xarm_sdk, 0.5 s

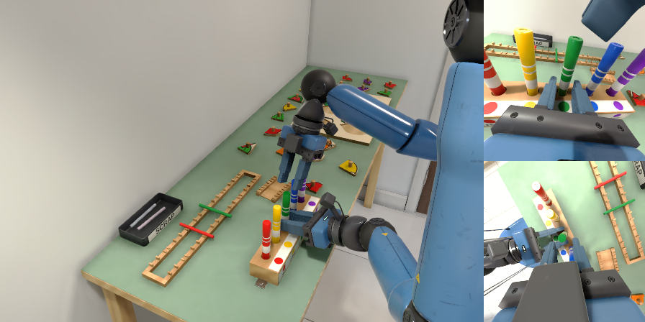R 452 115 168, -5 35 -94, 99 14 0, 32. L 439 129 64, 93 24 -29, 25 -97 0, 31. Base. Camera -61 659 707, 66 -52 -54, -62 -78 -1
right.set_servo_cartesian([452.3, 114.7, 168.1, 179.9, -20.5, 97.9])
right.set_gripper_position(293)
left.set_servo_cartesian([439.2, 128.7, 63.7, -179.5, -72.9, 14.0])
left.set_gripper_position(285)
base.move(0.0, 0.0, 0.0)

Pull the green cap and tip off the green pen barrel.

right.set_servo_cartesian([450.6, 119.1, 106.8, 180.4, -19.9, 102.9])
left.set_servo_cartesian([445.1, 129.8, 64.4, -179.3, -73.0, 13.8])
base.move(-0.1, -0.1, 0.0)
